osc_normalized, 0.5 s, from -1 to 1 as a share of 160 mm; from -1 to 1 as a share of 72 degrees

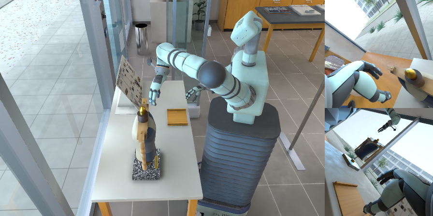R 313 -216 121, 41 49 -77, 49 59 64, 64, tips 13 1 105, 20 78 105, 5 78 105. L 400 318 501, 1 0 -100, -7 -100 0, 43, tips 13 -11 105, 21 -67 105, 5 -67 106. Base. Camera 150 1110 1142, 21 -74 -64, -97 -26 -1

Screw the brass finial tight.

[0.002, 0.000, -0.002, 0.000, 0.000, 0.000, -0.60, 0.000, 0.000, 0.000, 0.000, 0.000, 0.000, 0.000, 0.000, 0.000, -0.108, 0.003, 0.057, 0.000, 0.000, 0.000, -0.08, 0.000, 0.000, 0.000, 0.000, 0.000, 0.000, 0.000, 0.000, 0.000, 0.000, 0.000, 0.000]
